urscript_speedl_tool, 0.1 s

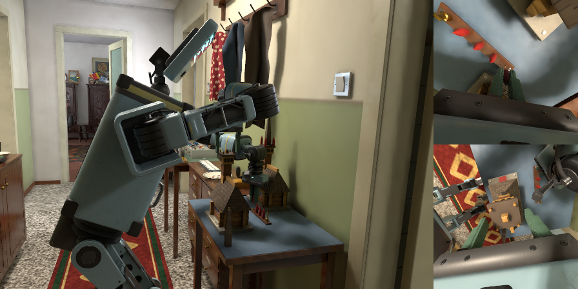R 49 222 1283, 0 100 0, 96 0 29, 72. L 180 461 1381, 0 100 0, -73 0 68, 11. Base. Camera 517, 0 16 99, 100 -3 0

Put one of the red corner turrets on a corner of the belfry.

speedl(in_tool([-0.109, 0.032, -0.045, 0.00, 0.00, 0.00]), a=5) # right
rq_move(88) # right
speedl(in_tool([0.014, 0.077, -0.266, 0.00, 0.00, 0.00]), a=5) # left
rq_move(255) # left
set_base([0.000, 0.000, 0.00])
